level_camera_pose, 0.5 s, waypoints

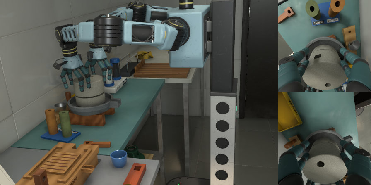R -211 387 1343, -3 100 -4, 81 0 -59, 76, tips 19 -46 131, 19 46 131, -19 50 131, -19 -50 131. L -289 387 1234, 5 100 6, -81 0 58, 76, tips 19 46 131, 19 -46 131, -19 -50 131, -19 51 131. Base. Camera 1367, -2 33 94, 100 7 0
R447597586497600496581500441076t500500500i500500500m500500500r500500500 L428597558505600506419500558076t500500500i500500500m500500500r500500500 B500500500

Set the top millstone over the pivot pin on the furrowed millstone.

R447598584495600494581500441076m500454493r500545493 L429598560505600508419500559076m500545493r500454493
